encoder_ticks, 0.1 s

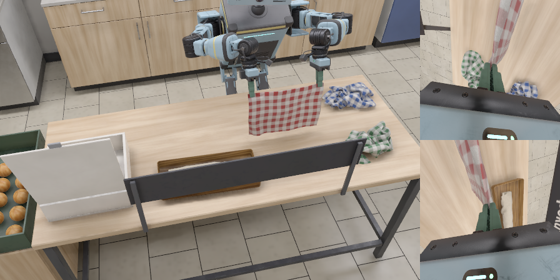R joints 138 27 -85 74 86 -91 -43, 658 -174 279, 38 1 -92, 92 -1 38, 2. L joints 141 23 -89 72 89 -90 -41, 656 139 277, 37 0 -93, -93 1 -37, 3. Torso joints 364. Base. Camera 1966 -582 1386, -69 11 -71, 19 98 -3
3624,2358,1081,2886,3027,1008,1554,2,3649,2304,1035,2862,3057,1024,1578,3,364,0,0,2048

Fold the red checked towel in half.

3624,2358,1081,2887,3026,1008,1555,1,3650,2304,1035,2862,3057,1024,1578,5,364,0,0,2048
